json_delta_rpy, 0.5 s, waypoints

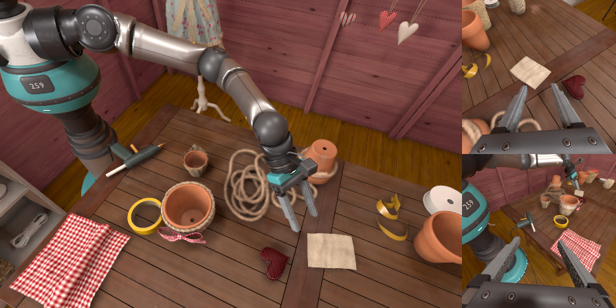R 292 -78 213, -12 81 -58, 99 11 -4, 80. L 501 578 77, 60 27 -75, 42 -91 2, 50. Camera 682 358 617, -59 14 -80, 22 98 1

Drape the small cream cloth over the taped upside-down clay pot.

{"right": {"position": {"x": 0.2, "y": 0.1, "z": -0.1}}, "left": {"position": {"x": 44.1, "y": 33.9, "z": -44.0}, "rotation": {"roll": 1.2, "pitch": -1.5, "yaw": 0.8}}}
